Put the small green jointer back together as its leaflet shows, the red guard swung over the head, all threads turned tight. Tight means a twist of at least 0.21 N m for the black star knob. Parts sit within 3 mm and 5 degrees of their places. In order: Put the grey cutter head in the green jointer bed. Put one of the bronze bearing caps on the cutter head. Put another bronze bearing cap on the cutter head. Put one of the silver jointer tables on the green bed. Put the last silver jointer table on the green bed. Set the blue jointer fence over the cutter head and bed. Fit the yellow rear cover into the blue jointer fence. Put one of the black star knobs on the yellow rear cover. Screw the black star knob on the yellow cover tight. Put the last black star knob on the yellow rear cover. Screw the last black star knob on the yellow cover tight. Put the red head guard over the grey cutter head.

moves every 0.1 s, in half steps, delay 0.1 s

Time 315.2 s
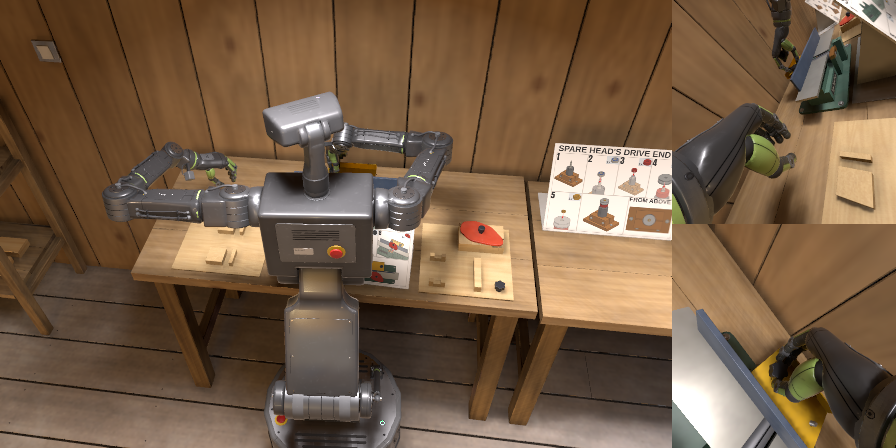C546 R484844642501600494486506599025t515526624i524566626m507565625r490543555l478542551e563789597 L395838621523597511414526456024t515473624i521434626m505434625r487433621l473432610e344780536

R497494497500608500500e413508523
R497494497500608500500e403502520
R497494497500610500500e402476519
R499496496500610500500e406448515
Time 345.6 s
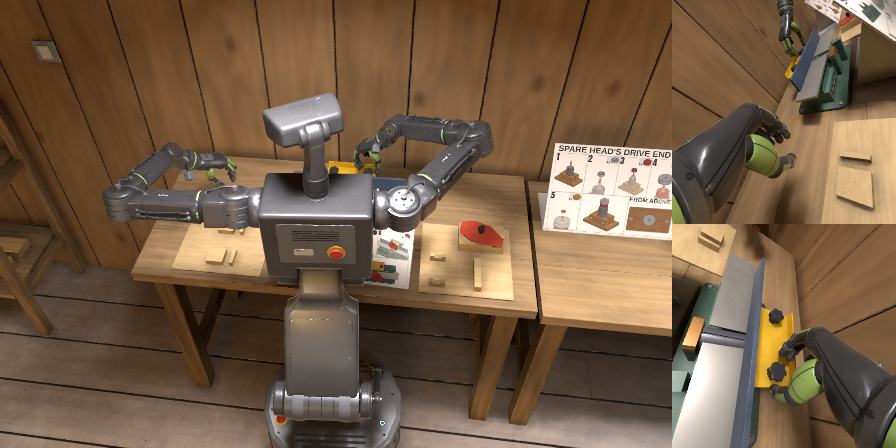C546 R513841638505600497412506548047t515516624i523578625m506578625r490540566l478539559e587768581 L394837621523597511414526456024t515473624i521434626m505434625r487433621l473432610e344780536

R501498497500422500500
R500498500500408500500
R501502497500398500500
R501504497501392502500e427520550
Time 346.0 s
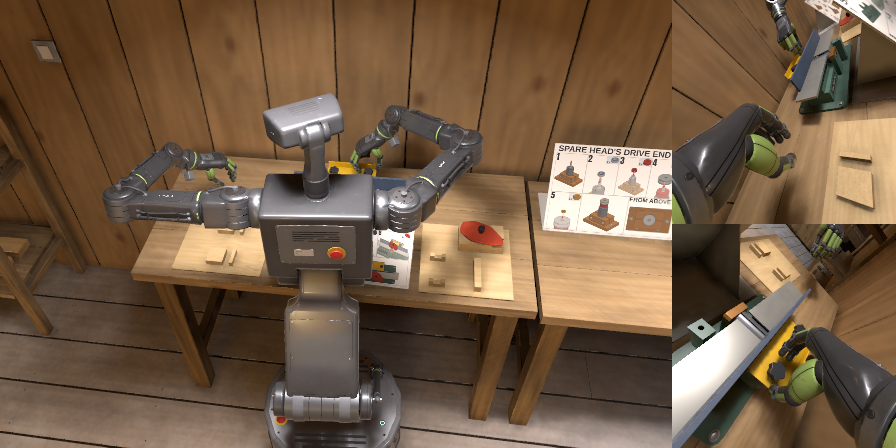C546 R514841638506600500401506487047t515516624i523578625m506578625r490540566l478539559e582779586 L394837621523597511414526456024t515473624i521434626m505434625r487433621l473432610e344780536

R501504497501394502500
R503504497502402499500
R504506499501420497500
R504502499501440497500e445498524
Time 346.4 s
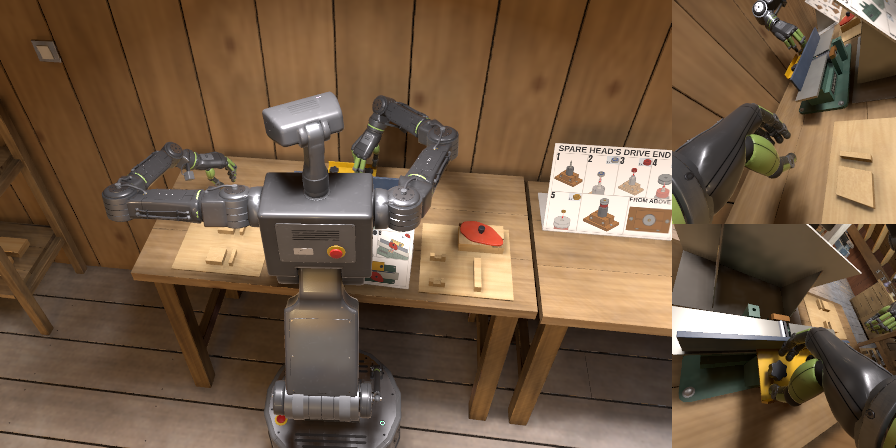C546 R513842638502600504437504422047t515516624i523578625m506578625r490540566l478539559e567783596 L394838621523597511414526456024t515473624i521434626m505434625r487433621l473432610e344780536

R503502497501464497500
R505500496501486497500
Ri501501501
Rm501504501
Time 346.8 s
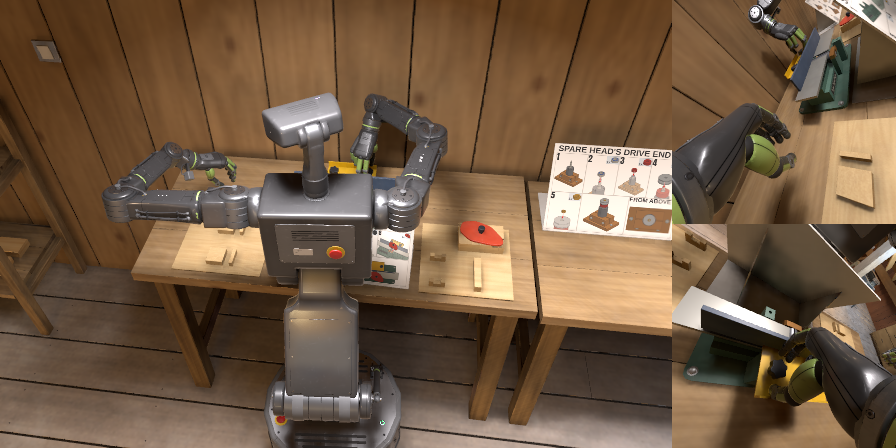C546 R513843639501600504456504410045t515516624i523577625m505575625r490540566l478539559e560783599 L394837621523597511414526456024t515473624i521434626m505434625r487433621l473432610e344780536

hold
Rm502505501
Rm502505500
hold
Rm502506500
Rt500501500i499497499m501503500
Rt500505500i499494499m500497500
Rm500496501
